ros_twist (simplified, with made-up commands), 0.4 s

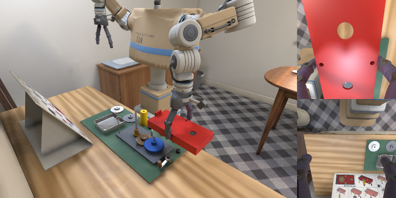R 288 -152 339, 0 0 -100, 0 100 0, 126, tips 0 -74 146, 0 74 147. L 386 474 149, -1 0 -100, 100 3 -1, 100, tips 0 59 146, 0 -57 147. Base. Camera 801 765 522, -60 -65 -47, -73 68 0

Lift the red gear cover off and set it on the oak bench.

right_twist: {linear: {x: 0.000, y: 0.000, z: 0.000}, angular: {x: 0.00, y: 0.00, z: 0.00}}
right_gripper: {position: 0.126}
right_thumb: {thumb_x: 0.000, thumb_y: 0.000, thumb_z: 0.000}
right_index: {index_x: 0.000, index_y: 0.000, index_z: 0.000}
left_twist: {linear: {x: -0.052, y: 0.184, z: -0.126}, angular: {x: 0.00, y: 0.00, z: 0.00}}
left_gripper: {position: 0.085}
left_thumb: {thumb_x: 0.000, thumb_y: 0.000, thumb_z: 0.000}
left_index: {index_x: 0.000, index_y: 0.000, index_z: 0.000}
cmd_vel: {linear: {x: 0.000, y: 0.000}, angular: {z: 0.000}}
